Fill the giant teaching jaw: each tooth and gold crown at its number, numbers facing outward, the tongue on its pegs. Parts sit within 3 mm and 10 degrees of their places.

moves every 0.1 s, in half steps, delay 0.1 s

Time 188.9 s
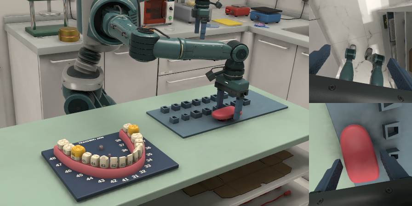C523 R568637548501600500444500583068e494577530 L557606698499600500510500401110e517563760

R498500498502500500460
R500500500500500500490
R500500500500500500490
R500500500500500500490
hold
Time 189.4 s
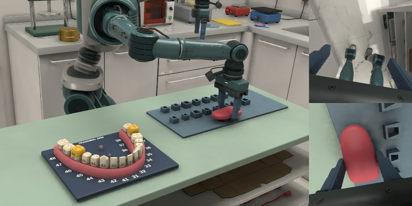C523 R568637547501600501444500583057e494577530 L557606698499600500510500401110e517563760

hold
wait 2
R500476500e502490498
R496450497500498500500e497486495
R478432485500486500500e475486490
R455426467500472500500
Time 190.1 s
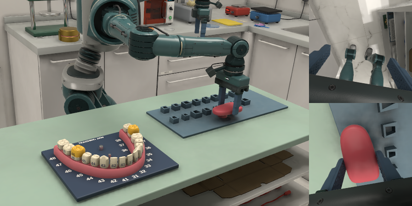C523 R567630547501600500443500582057e492574529 L557606698499600500510500401110e517563760

R436438454502466500500
R425460446502464502500
R424480444500464502500
R424494444500466500500
R422500444500466500500e422508494
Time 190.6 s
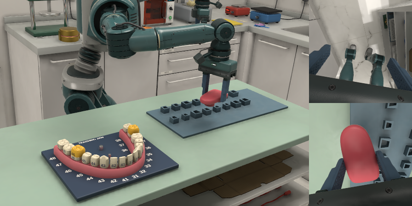C523 R549618533501600501419501559057e471574525 L557606698499600500510500401110e517563760

R422500444500464500500e423510500
R423498446500464500500e428510505
R423498446500466500500e428508509
R422498444500466502500e436510510
R422500444500464502500
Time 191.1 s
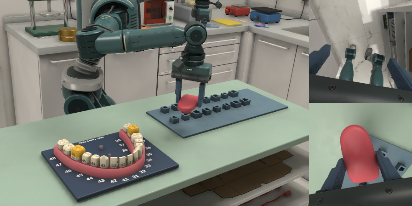C523 R527618517502600501404501529057e451577526 L557606697499600500510500401110e517563760

R424500444500464500500
R424498444500464500500
R424498444500464500500e447482516
R422498444500466500500e451484519
R421500445498466500500e459498518
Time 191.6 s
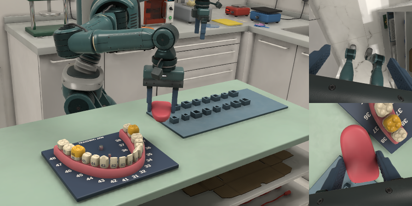C523 R506618501501600501400501495057e435575531 L557606698499600500510500401110e517563760

R424502444498464500500
R424506444500464500500
R423506446500464500500
R421506445500464500500e480500511
R425504446498466500500e485502508
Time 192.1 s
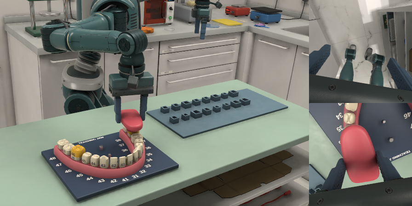C523 R485619485502600501407502462057e427575535 L557606698499600500510500401110e517563760

R444502459498470500500e491500505
R463504474500476502500e498498502
R482524487500488502500e497506504
R495546495e495518505
R500548500e498516502
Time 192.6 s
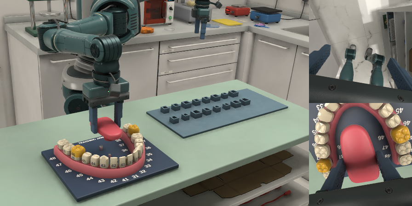C523 R473624477501600501417501444057e426577536 L557606698499600500510500401110e517563760

R502536500
R500518500
R500504500
hold
hold
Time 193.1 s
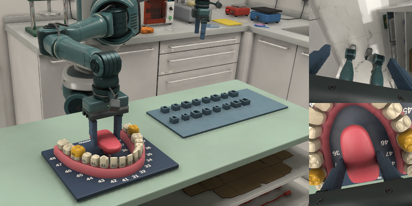C523 R474631477501600501417501444057e426578536 L557606698499600500510500401110e517563760

R502504500498500498500
R502510500
R500512500
R500512500
R500512500
R500514500
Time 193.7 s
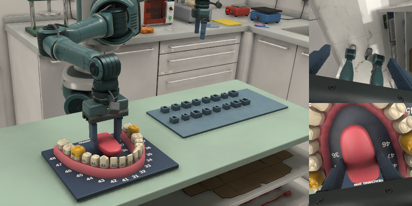C523 R474633477502600500417502444057e425579536 L557606697499600500510500401110e517563760

R500514500
R500512500
hold
hold
hold
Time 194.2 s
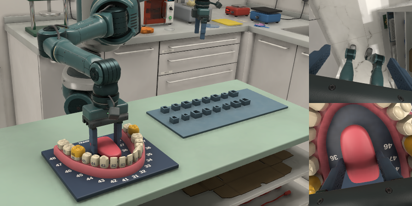C523 R474636477502600500417502445057e425580536 L557606698499600500510500401110e517563760

R500504500500500500510
hold
hold
hold
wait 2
R500478500500500500505
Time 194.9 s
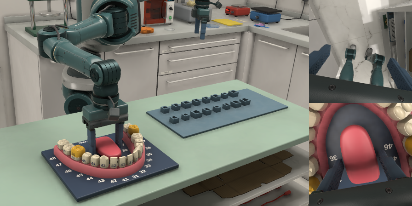C523 R474636477502600500417502445067e425580536 L557606698499600500510500401110e517563760

R502452502e498492502
R508428515
R518412527
R525406536
R528414543e495454505
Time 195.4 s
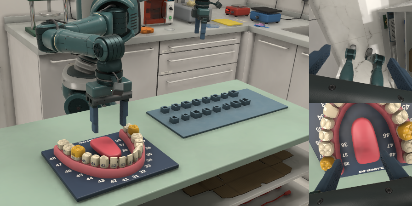C523 R477616482502600500417502444072e424574536 L557606698499600500510500401110e517563760

R529446547500500500500
R529480547
R530502545500500500500
R530510545
R530510545
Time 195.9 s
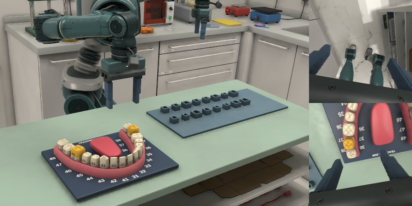C523 R485610495502600499417501444072e423569538 L557606697499600500510500401110e517563760

R530508545
R530504545
R528500545e505504497
R530496545e507504495
R530492543e509504493
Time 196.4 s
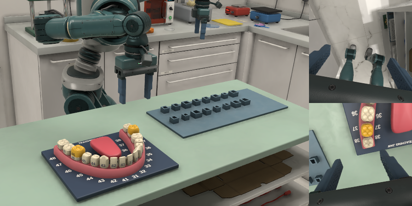C523 R493611508502600499417501444072e423570537 L557606698499600500510500401110e517563760

R521492532e509492495
R513494520e504486499
R506496511
hold
hold
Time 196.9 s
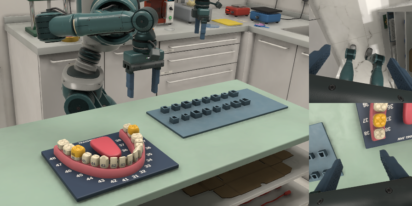C523 R496609513502600500417502444072e425568537 L557606698499600500510500401110e517563760

hold
hold
hold
hold
hold
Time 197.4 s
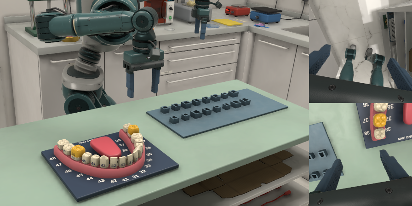C523 R496609513502600500417502444072e425568537 L557606698499600500510500401110e517563760

hold
hold
hold
hold
hold
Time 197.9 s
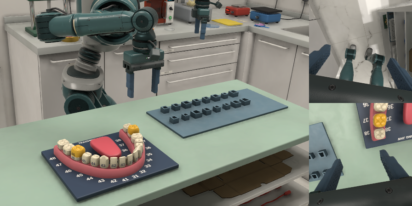C523 R496609513502600500417502444072e425568537 L557606698499600500510500401110e517563760

done
